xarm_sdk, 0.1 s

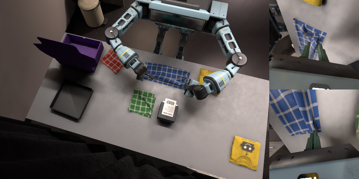R 519 -138 834, -25 0 -97, 97 1 -25, 1. L 533 172 869, -42 -36 -84, 91 -10 -41, 27. Base. Camera 1026 4 2142, -28 -12 -95, -28 96 -4
right.set_servo_cartesian([518.9, -137.9, 834.4, -165.8, 0.1, 90.3])
right.set_gripper_position(10)
left.set_servo_cartesian([532.6, 172.3, 868.6, -153.8, 21.3, 94.1])
left.set_gripper_position(207)
base.move(0.0, 0.0, 0.0)

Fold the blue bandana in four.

right.set_gripper_position(4)
left.set_servo_cartesian([533.9, 167.3, 867.4, -149.6, 17.2, 101.5])
base.move(0.0, 0.1, 0.0)
